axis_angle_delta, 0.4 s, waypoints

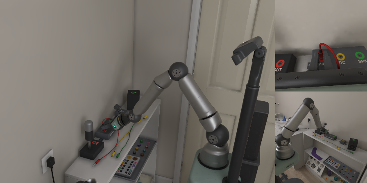R 686 -16 70, 85 -1 -53, -1 -100 1, 11. Camera 10 1392 1069, 29 -85 -44, -94 -33 3

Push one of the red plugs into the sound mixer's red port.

position: 0.0 0.0 -1.5; rotation: 0.05 0.99 -0.10 0.5; gripper: 0.0
